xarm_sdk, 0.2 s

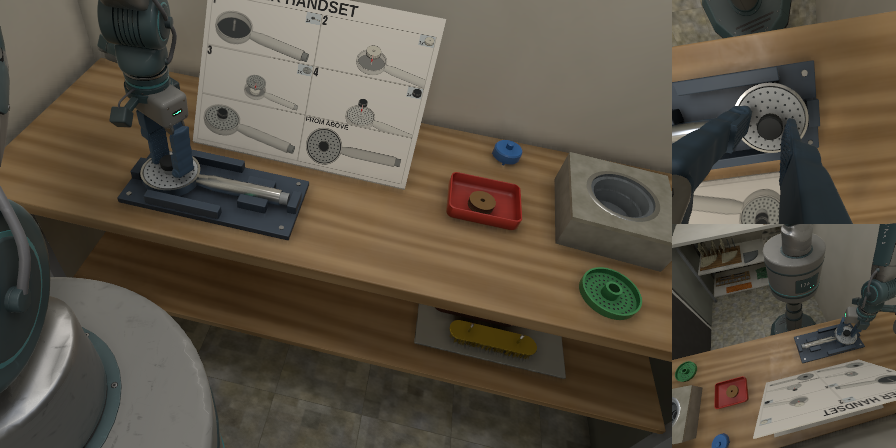R 530 10 56, 2 3 -100, 61 79 4, 41. Base. Camera -133 -234 642, 67 -7 -74, -1 -100 9
arm.set_servo_cartesian([530.1, 9.6, 56.2, 178.0, 0.2, 142.4])
arm.set_gripper_position(390)
base.move(0.0, 0.0, 0.0)

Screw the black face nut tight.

arm.set_servo_cartesian([521.8, 13.0, 55.7, 178.1, -0.1, 172.0])
base.move(0.2, -0.3, 0.0)
